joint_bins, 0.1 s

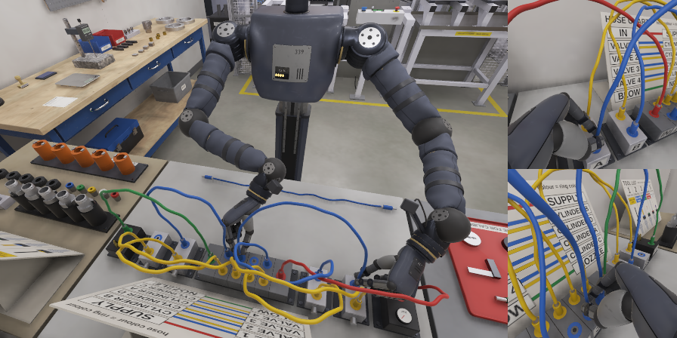R joints 61 11 -83 79 7 -93 146, 659 -40 88, 60 20 -77, 40 -91 8, 0, tips 17 38 124, 17 55 126, 6 45 63, -10 43 56, -22 42 51. L joints 45 42 -42 64 98 -45 -3, 671 255 88, 1 -66 -75, -99 9 -9, 0, tips 17 -35 125, 17 -50 125, 7 -45 62, -10 -43 56, -22 -42 51. Torso joints 763. Base. Camera 940 95 674, -69 -20 -70, -24 97 -4

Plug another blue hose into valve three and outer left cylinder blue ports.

128 128 127 128 128 128 128 0 128 128 128 128 128 128 128 128 128 128 128 128 128 128 128 128 128 128 128 128 128 128 0 128 128 128 128 128 128 128 128 128 128 128 128 128 128 128 128 128 128 128
